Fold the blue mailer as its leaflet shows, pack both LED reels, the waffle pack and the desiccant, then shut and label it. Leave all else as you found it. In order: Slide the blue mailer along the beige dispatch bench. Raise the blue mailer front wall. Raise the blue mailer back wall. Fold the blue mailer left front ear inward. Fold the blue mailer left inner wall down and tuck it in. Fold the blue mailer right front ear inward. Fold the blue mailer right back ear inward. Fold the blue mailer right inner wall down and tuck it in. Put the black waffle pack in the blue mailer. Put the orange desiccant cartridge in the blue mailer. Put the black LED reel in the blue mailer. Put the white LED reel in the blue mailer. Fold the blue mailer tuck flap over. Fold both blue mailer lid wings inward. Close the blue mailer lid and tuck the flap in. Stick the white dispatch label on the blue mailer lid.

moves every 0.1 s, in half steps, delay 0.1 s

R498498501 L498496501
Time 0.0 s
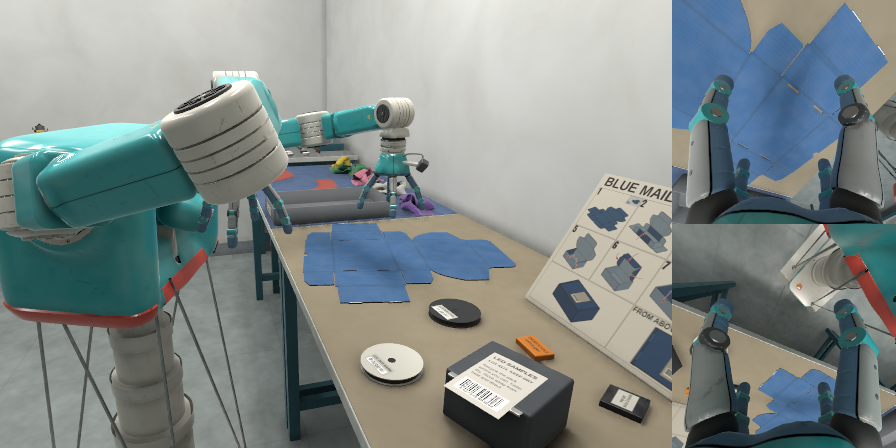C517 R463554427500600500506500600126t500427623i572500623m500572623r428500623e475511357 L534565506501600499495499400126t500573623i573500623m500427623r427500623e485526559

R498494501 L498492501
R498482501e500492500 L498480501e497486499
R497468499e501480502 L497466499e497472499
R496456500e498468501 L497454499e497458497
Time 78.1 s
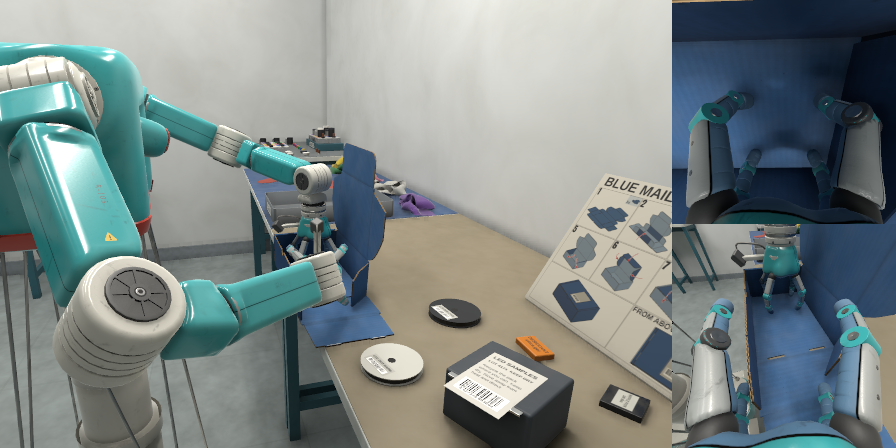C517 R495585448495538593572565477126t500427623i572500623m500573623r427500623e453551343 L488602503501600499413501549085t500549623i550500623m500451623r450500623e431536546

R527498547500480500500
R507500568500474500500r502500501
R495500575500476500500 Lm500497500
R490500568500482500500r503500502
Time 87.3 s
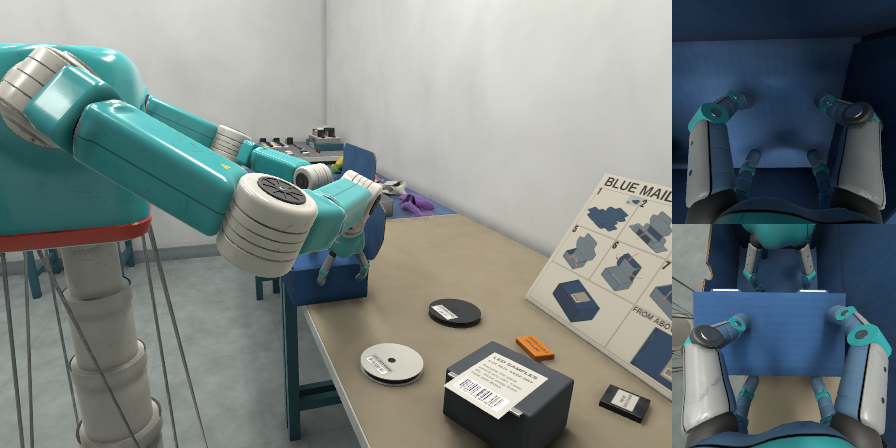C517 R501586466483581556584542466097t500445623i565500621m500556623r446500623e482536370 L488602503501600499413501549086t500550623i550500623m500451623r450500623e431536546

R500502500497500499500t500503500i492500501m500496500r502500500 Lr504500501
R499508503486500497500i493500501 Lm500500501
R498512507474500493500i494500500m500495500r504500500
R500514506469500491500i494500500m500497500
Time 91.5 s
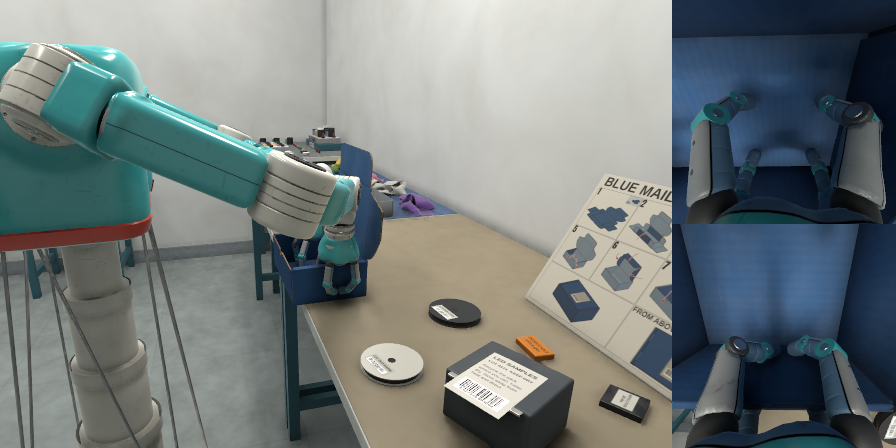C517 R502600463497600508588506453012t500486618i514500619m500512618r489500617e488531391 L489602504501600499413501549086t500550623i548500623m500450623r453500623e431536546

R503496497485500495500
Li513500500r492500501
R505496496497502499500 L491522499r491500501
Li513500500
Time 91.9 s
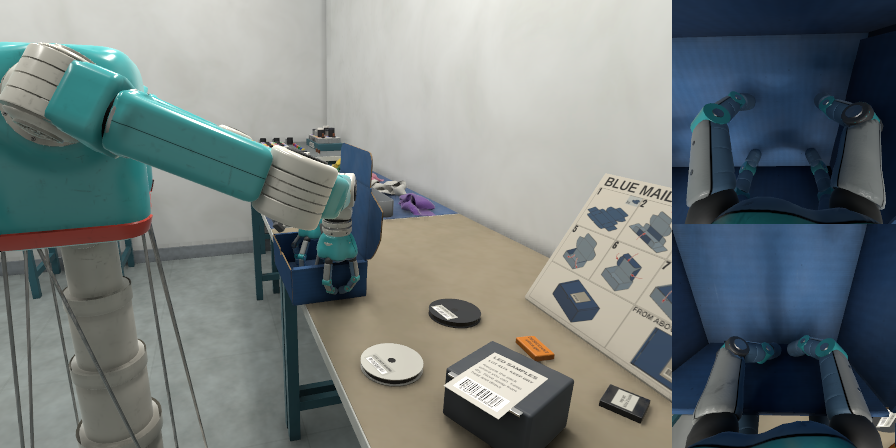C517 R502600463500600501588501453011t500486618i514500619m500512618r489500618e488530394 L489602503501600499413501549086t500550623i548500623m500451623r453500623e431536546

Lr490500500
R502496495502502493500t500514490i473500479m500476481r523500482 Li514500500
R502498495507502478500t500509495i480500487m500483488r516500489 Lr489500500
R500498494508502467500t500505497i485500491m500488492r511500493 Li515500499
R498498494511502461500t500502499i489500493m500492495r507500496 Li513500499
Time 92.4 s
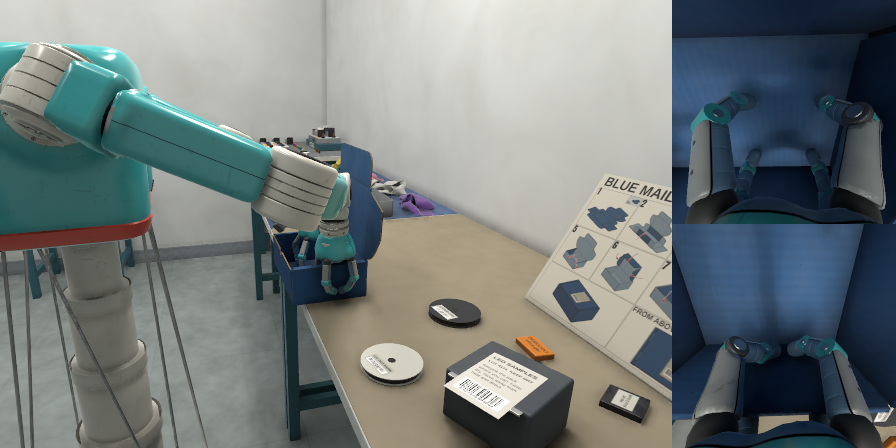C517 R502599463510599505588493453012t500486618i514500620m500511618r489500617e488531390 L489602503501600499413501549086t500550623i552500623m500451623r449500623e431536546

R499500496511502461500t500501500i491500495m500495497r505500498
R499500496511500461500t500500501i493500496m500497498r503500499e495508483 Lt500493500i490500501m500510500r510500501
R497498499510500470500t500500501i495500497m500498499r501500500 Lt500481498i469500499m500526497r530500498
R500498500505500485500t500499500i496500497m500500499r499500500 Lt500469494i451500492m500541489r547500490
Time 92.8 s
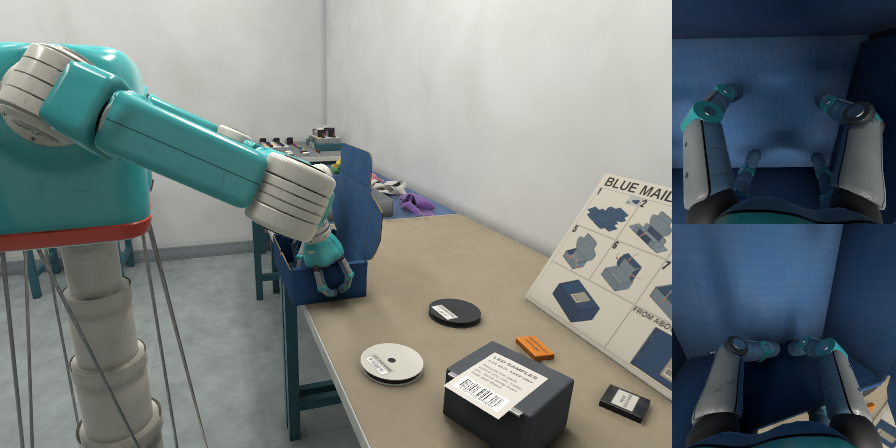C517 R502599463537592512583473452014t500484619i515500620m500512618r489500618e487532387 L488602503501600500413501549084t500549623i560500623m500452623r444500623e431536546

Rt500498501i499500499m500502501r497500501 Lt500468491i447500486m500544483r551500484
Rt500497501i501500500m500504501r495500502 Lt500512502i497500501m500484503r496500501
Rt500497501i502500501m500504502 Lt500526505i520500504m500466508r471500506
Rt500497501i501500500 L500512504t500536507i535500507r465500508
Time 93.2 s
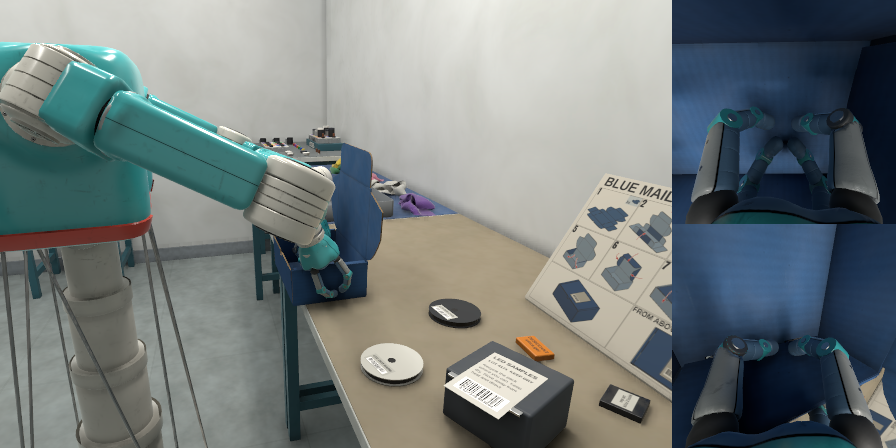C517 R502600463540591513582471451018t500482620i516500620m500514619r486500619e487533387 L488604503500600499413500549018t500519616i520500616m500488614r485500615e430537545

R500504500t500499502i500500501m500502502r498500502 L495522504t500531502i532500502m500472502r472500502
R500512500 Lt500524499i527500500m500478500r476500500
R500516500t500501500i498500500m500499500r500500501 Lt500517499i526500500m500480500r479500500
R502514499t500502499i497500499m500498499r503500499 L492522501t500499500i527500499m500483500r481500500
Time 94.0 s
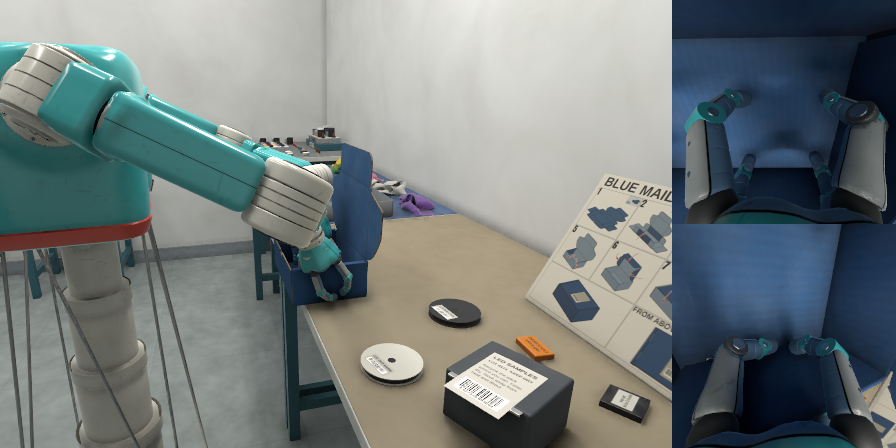C517 R502601463539591513583471451018t500482621i516500621m500514620r486500620e486534386 L488602503501600499413501549099t500554623i561500622m500441622r446500622e431536545

Rt500502499i495500498m500498499r502500499 L494522502t500495501i495500502m500510501
R500502500t500504499i493500497m500496499r504500499 Lt500494500i484500502m500512501r500500501
R500506500i492500496m500495498r505500498 Lt500493500i482500502m500514501r504500500
R500512500t500505499i491500496m500494498r506500498 Lt500491500i484500501m500515501r506500500
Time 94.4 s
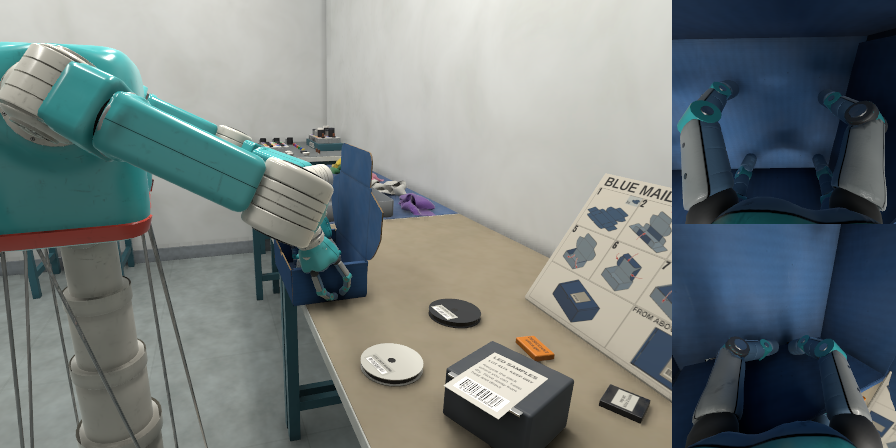C517 R502601463540591513582471451015t500484621i515500621m500513620r488500620e486534386 L488603503501600500413501549099t500554623i563500622m500442622r439500623e431536545

R500516500t500504498r505500498 Lt500491501i484500501m500516501r508500501
R500520500 Lt500491501i484500501m500516501r510500501
R500526500 Lt500491501i484500501m500516501r511500501
R500528500 Lt500490501i486500501r512500501
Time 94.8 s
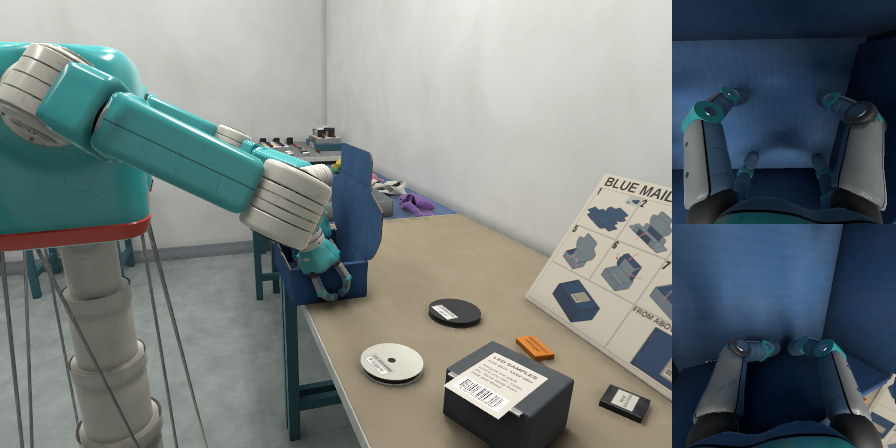C517 R502602463539591514583471452013t500485620i514500621m500512620r489500619e486534386 L488602503501600500413501549090t500552623i554500622m500448622r443500623e431536545

Lt500490500i487500501m500513501r511500500
Lr510500500
Lt500491499r510500500
hold
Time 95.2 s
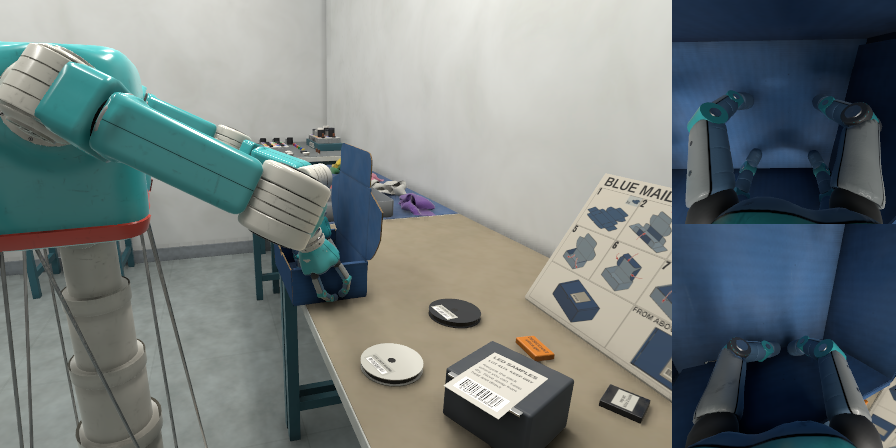C517 R502602463539591514583472452013t500485620i514500621m500512620r489500619e486535386 L488602503501600499413501549081t500547623i550500623m500452623r450500623e431536546

R500522500t500507497i486500493m500489494r511500494 L495514504m500509501
R499512498498500501500t500517490i473500481m500476482r523500483 L498490505t500499500i490500501
R499504496499500503500t500523484i466500471m500468472r531500473 L498460505501498504500t500505501m500506501
Rt500523483i466500470 L501424502t500508501i501500501m500501500r499500501
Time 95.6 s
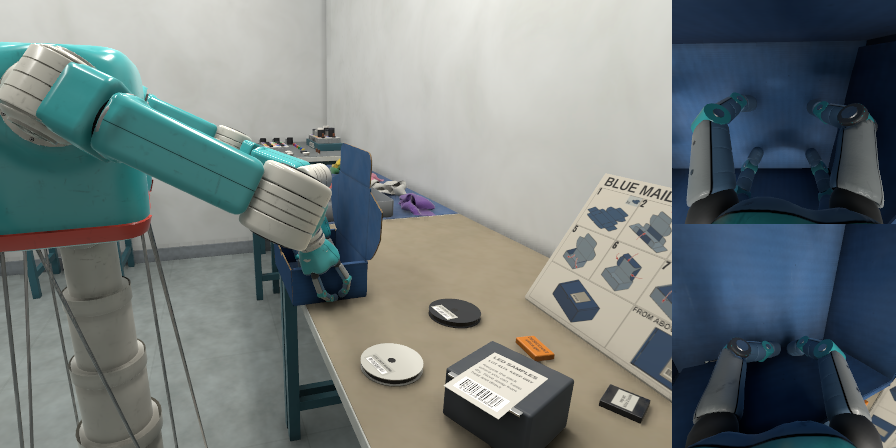C517 R502602463537592514584473452012t500486620i514500620m500512620r489500619e486534386 L488601504500600499412501548069t500541622i542500623m500458624r455500623e431535547

Rr531500472 L499408498i507500500m500493500r495500501
L499404498t500505500i508500500m500491499r495500500
R502504499t500522484 L500410500t500502500i506500499
R511504502 L502428499r498500499
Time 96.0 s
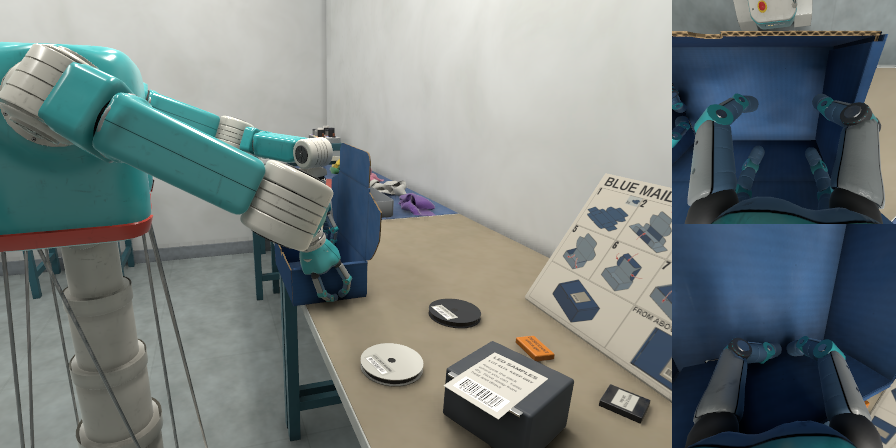C517 R502602463537592514584473452011t500487620i514500620m500512620r489500619e486534386 L488582504500600499412500548082t500549623i547500624m500454624r452500624e433527551

R526504505 L502450499
R538504509 L500476500i501500500r499500500
R543504511
R546504512500502500500e505492519
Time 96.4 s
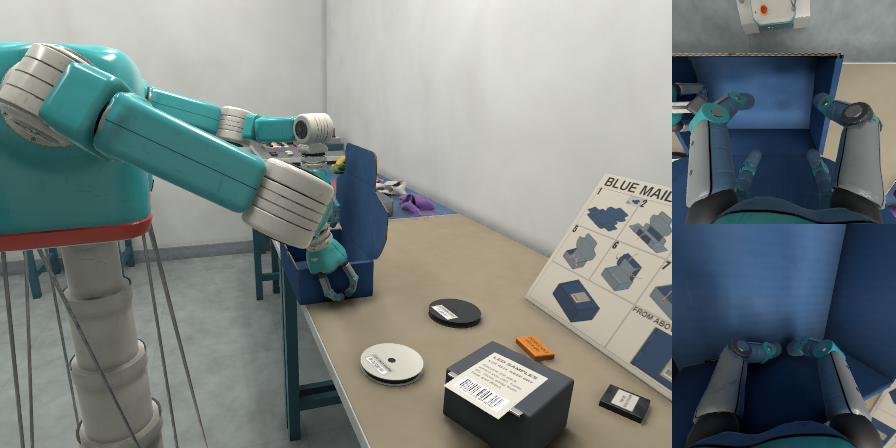C517 R508602464537592514584473452011t500487620i514500620m500512620r489500619e486534388 L488573504500600499412500548085t500549623i549500623m500451623r451500623e434524552

R543504511 L500498500
R533504508
R524504506t500521485i467500472m500469474r530500474
R513504501t500513492i477500484m500480485r519500486
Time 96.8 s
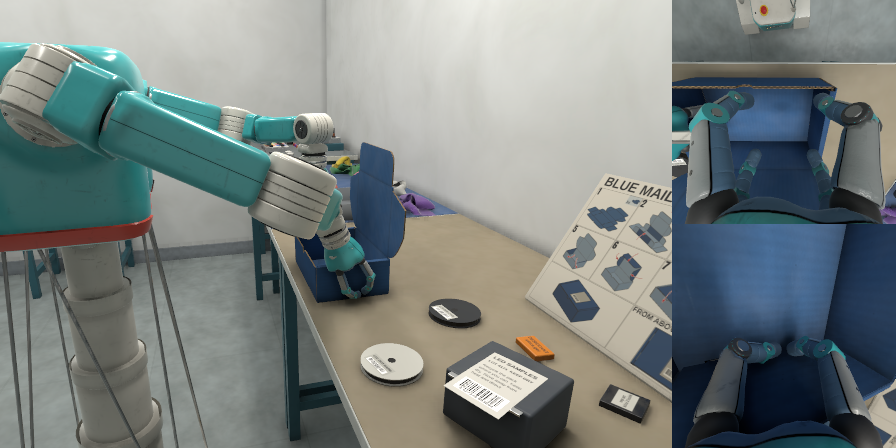C517 R515602467537592514583473451011t500487620i514500620m500512620r489500619e487532391 L488573504500600499412500548085t500549623i549500623m500451623r450500623e434524552

Rt500498500i498500498m500500499r499500499
Rt500489503i511500502m500513503r487500503
Rt500488504i513500503m500515504r484500504
Rt500487503i514500503m500516504r483500504
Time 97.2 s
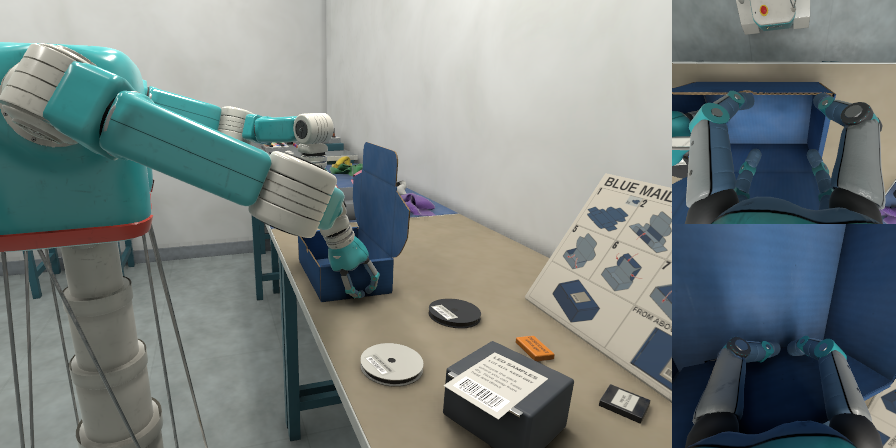C517 R516602467537592514583473452019t500483620i517500621m500516621r484500620e487532391 L488573504500600499412500548085t500549623i549500623m500451623r450500623e434524552

Rt500487504i507500502m500507502r492500502
Rt500486504i502500500m500502500r497500501
Rt500486504i499500500m500499500
Rt500486505
Rt500485505r498500501
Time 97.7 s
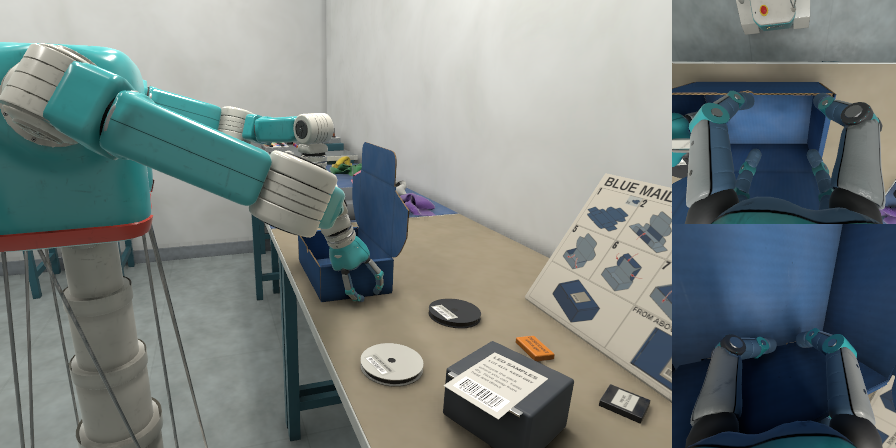C517 R517601467538592514583473451033t500479621i526500623m500526623r475500623e487532391 L488573504500600499412500548085t500549623i549500623m500451623r450500623e434524552

Rt500485505i499500500
Rt500484505r498500501
R494500502t500479505i503500500m500503500r494500501 L494498507
R493474505t500478504 L475498529e481498540
R496442506t500480503r497500500 L453496557
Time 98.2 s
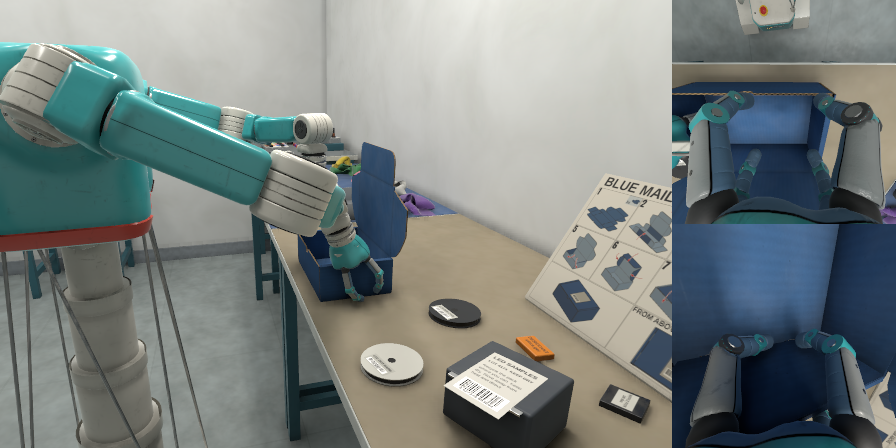C517 R517600467537592514583473451041t500472624i526500623m500527623r472500624e487531391 L487573505500600499412500548085t500549623i550500623m500451623r450500623e433524552

R501404504t500495500r500500499 L431494583
R506388489498502501500t500503498i507500500m500507500r494500499e520438479 L419494594
R517402457498502505500t500498498i515500500m500516500r486500500e516436457 L416494597
R530426424497504510500t500495498i516500500m500516500r485500500 L416494599
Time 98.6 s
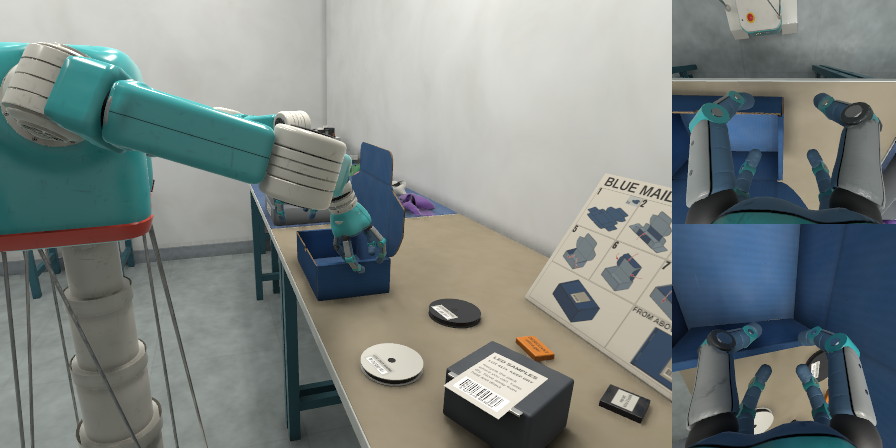C517 R518579464536592513583474451060t500460624i533500623m500533624r466500623e491519386 L470573525500600500412501548085t500549623i550500623m500451623r450500623e418525575

R539456401497506514500t500495499 L416492599
R541482392495506515500i506500500 L416494599
R543494389495506515500 L416494599
R544496388497508514500 L420494593
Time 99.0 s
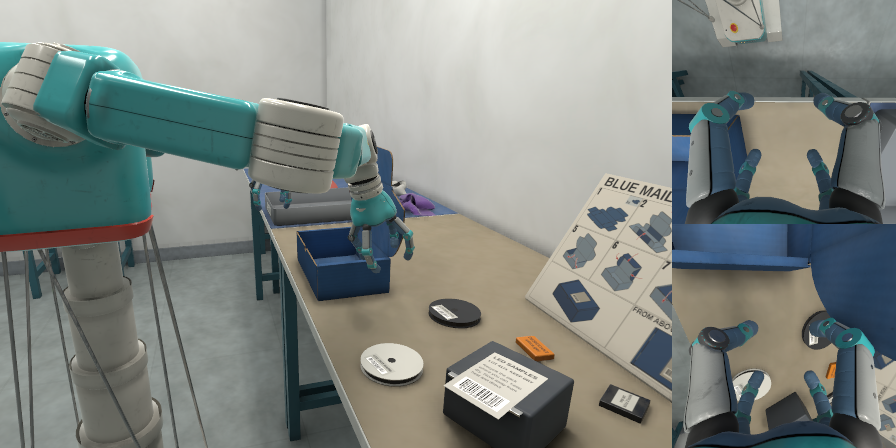C517 R527573441527596509583481448076t500455623i545500623m500545623r456500623e489513369 L452572547501600500412501548085t500549623i550500623m500451623r450500623e395521592

R544496386497508514500e481476441 L435494575
R542496387497506514500 L457496549
R544496386495506515500 L480498525
R540498394495506515500
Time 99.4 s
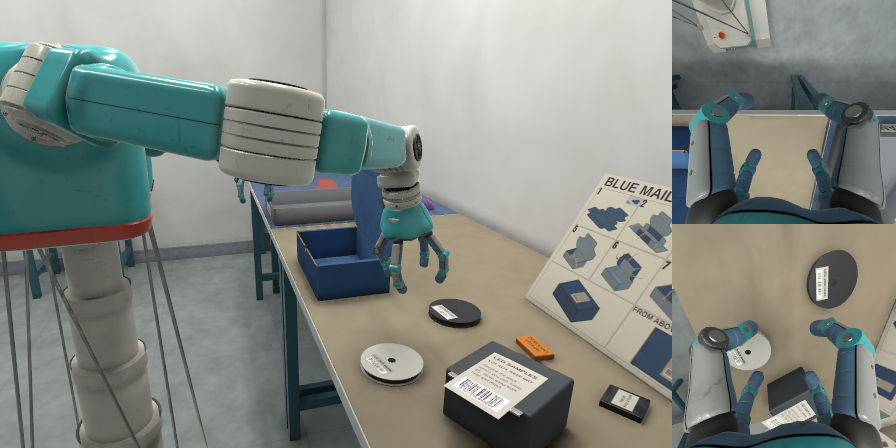C517 R537573417516599505582489444076t500455623i545500623m500545623r455500623e485509357 L442571559500600500412500548085t500549623i550500623m500451623r450500623e381516598

R532496417497504510500
R522496442498504507500
R511496472
hold
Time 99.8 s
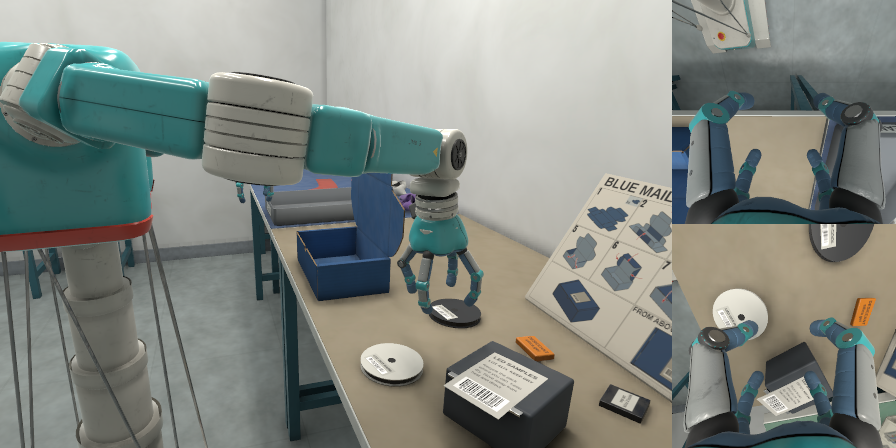C517 R542573404510599504581494442076t500455623i545500623m500545623r455500623e483508354 L443571559500600500412500548085t500549623i550500623m500451623r450500623e381516598

hold
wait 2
R497496499 L497496499
R496496500
hold
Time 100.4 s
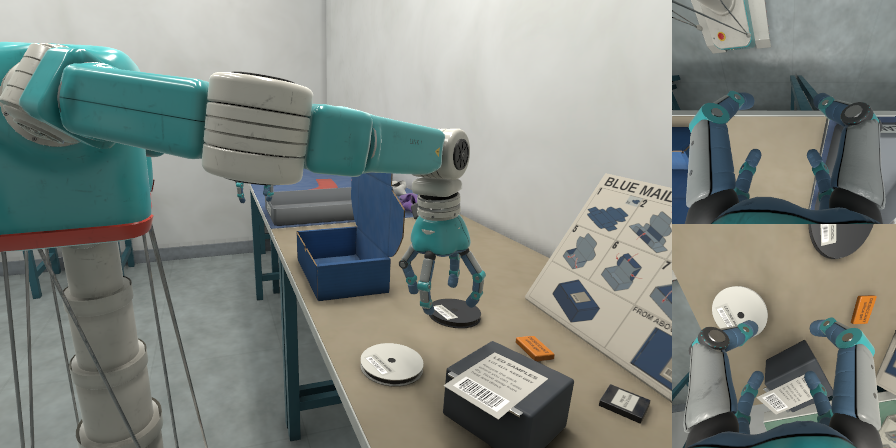C517 R542573404511599503581493442076t500455623i545500623m500545623r455500623e483508354 L442571559500600500412500548085t500549623i550500623m500451623r450500623e381516598

L497498499
hold
hold
B504500499
B514500497
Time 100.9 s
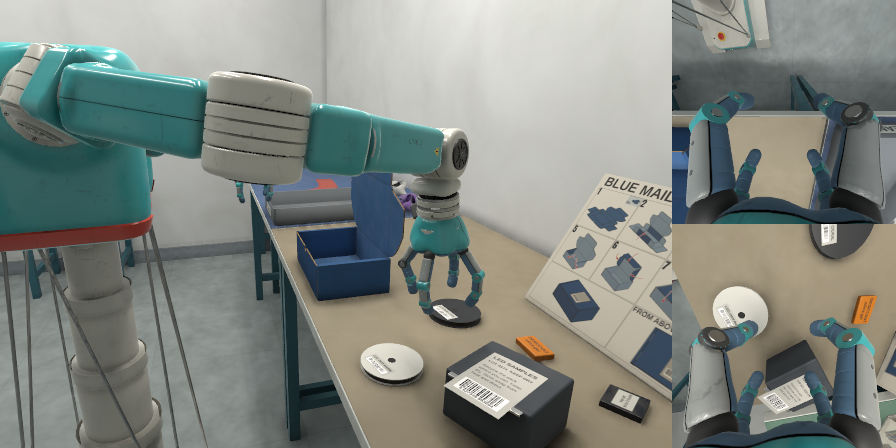C517 R542572404511599503581493442076t500455623i545500623m500545623r455500623e484508354 L443571559500600500412500548085t500549623i550500623m500451623r450500623e382516598

B527500494
B538500490
B548499487
B556499486
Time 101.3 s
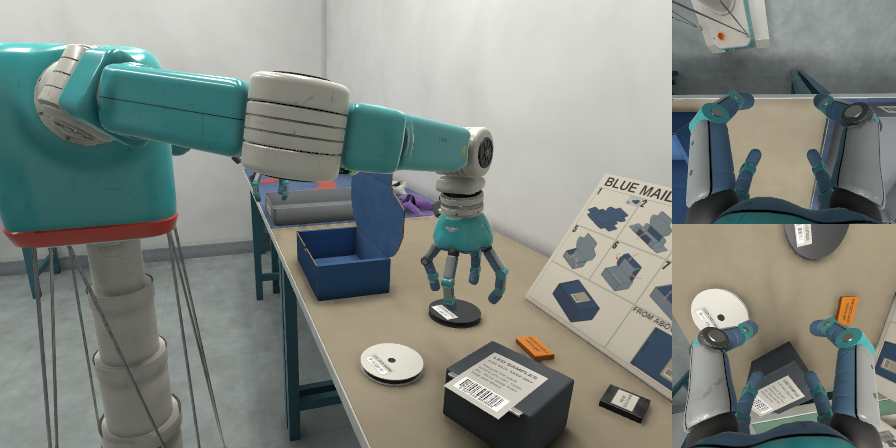C517 R555573406511599503580493440076t500455623i545500623m500545623r455500623e496508357 L460571563500600500414500550085t500549623i550500623m500451623r450500623e399516604

R499496498 B561498488
B564498489
B563498491
B560497493
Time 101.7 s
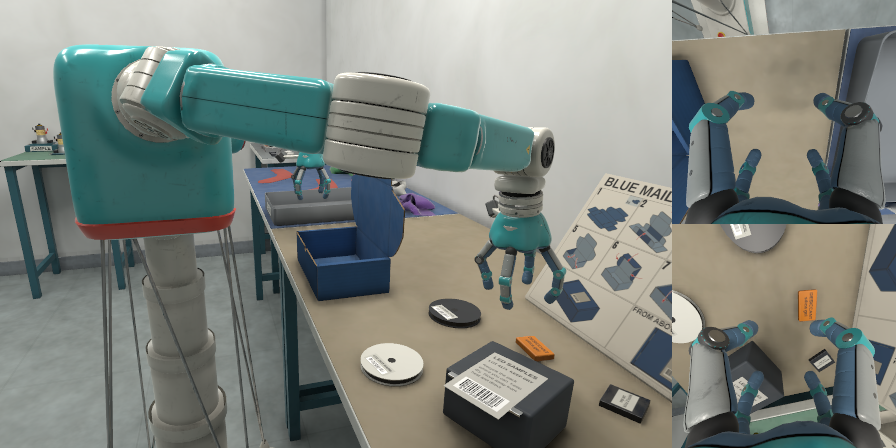C517 R578573408511599502577493436076t500455623i545500623m500545623r455500623e516508362 L490572569500600500416500554085t500549623i550500623m500451623r450500623e431516612

B554497495
B546497499
B535497504
B523496507
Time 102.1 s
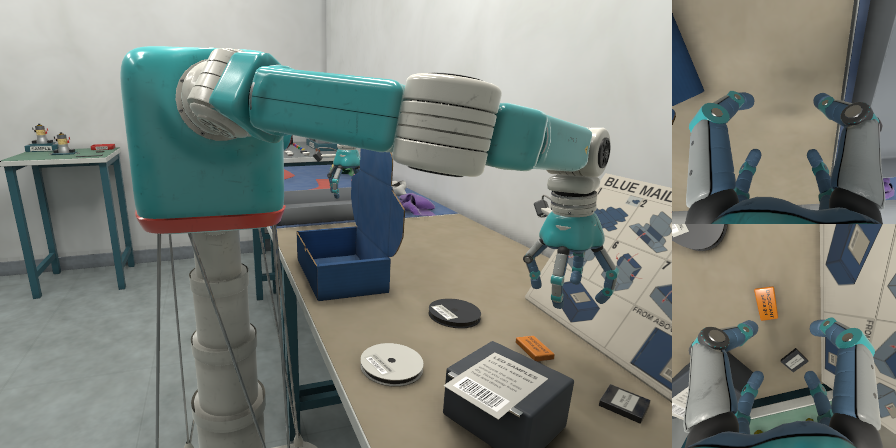C517 R593573408511599502574493433076t500455623i545500623m500545623r455500623e528508364 L511572572500600500418500557085t500549623i550500623m500451623r450500623e452516617

hold
hold
hold
hold
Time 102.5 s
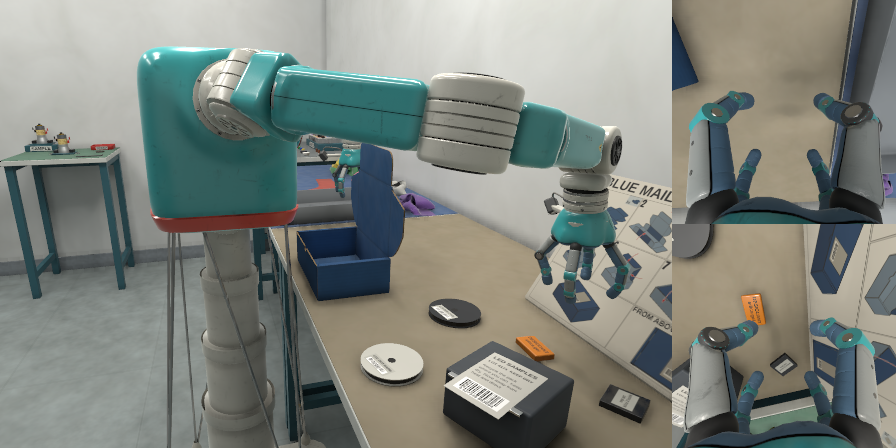C517 R597572411511599502575493435076t500455623i545500623m500545623r455500623e535508366 L512571574500600500417500556085t500549623i550500623m500451623r450500623e455516619

R502500499
hold
hold
hold
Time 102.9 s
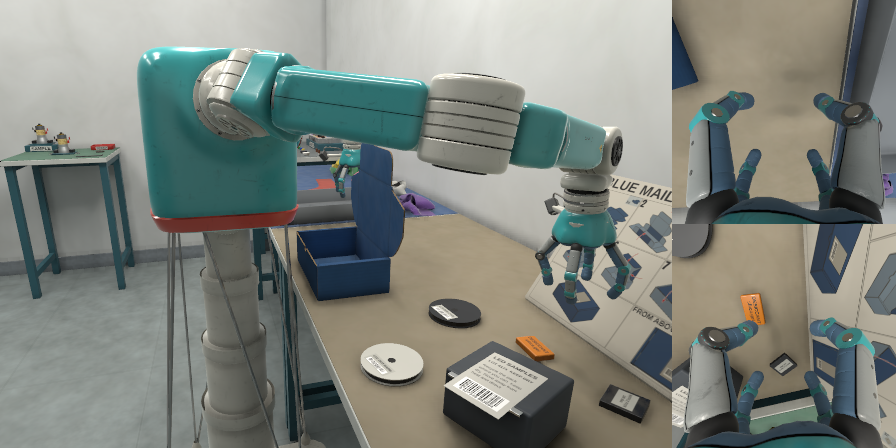C517 R598572411511599502576493435076t500455623i545500623m500545623r455500623e535508367 L513571574500600500417500556085t500549623i550500623m500451623r450500623e455516619

hold
hold
R505504468499502503500 B500500500
R510512432498504507500
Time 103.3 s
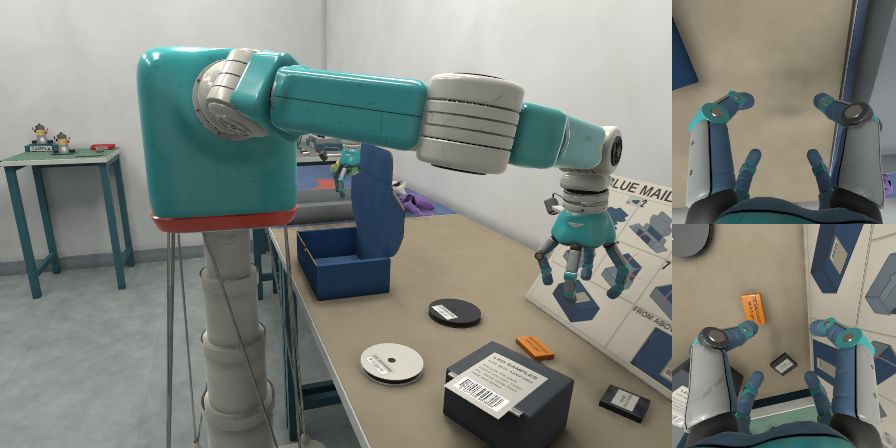C517 R598573409510599502575494435076t500455623i545500623m500545623r455500623e535508366 L513571574500600500417500556085t500549623i550500623m500451623r450500623e455516619

R516520399498508511500
R518532388499508513500
R516556399500508511500
R511580423498506507500
